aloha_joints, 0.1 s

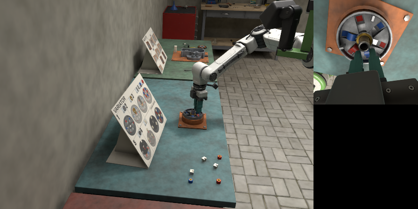R joints 51 89 -120 106 80 -62 8, 829 -77 68, 0 0 -100, 77 -64 0, 16. Torso joints 539. Base. Camera 362 1235 799, 43 -78 -46, -87 -49 1
[0.882, 1.552, -2.095, 1.844, 1.394, -1.075, 0.131, 0.17, 0.539, 0.000, 0.000, 0.000]

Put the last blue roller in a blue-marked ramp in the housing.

[0.895, 1.604, -2.060, 1.889, 1.440, -1.093, 0.132, 0.30, 0.539, 0.000, 0.000, 0.000]
